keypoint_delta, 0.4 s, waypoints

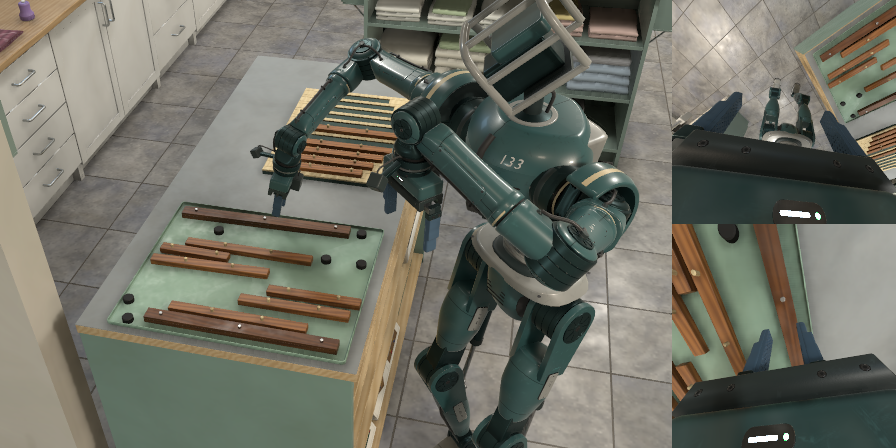R -162 1221 1576, -19 98 4, 23 0 97, 35. L 115 850 1043, 0 100 0, -50 0 87, 110. Base. Camera 1297, -1 63 78, 100 1 0

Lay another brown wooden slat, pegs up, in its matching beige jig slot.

R426515397499499500499500500 L500500500
